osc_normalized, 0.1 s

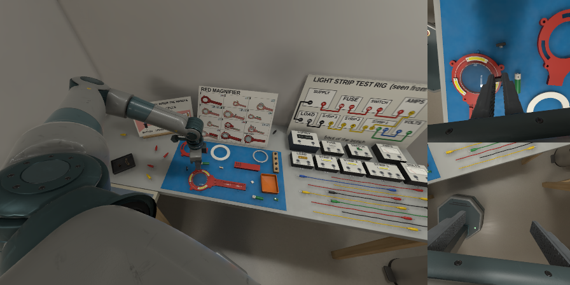R 449 -426 431, 0 0 -100, 0 -100 0, 128. L 443 348 53, 0 0 -100, 81 59 0, 14. Base. Head 33 50. Camera 118 43 755, 54 35 -77, 55 -84 0

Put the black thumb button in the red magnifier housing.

[0.000, 0.000, 0.000, 0.000, 0.000, 0.000, -1.00, -0.033, -0.138, -0.004, 0.002, 0.000, -0.075, 0.84, 0.000, 0.000, 0.000, 0.000, 0.000]
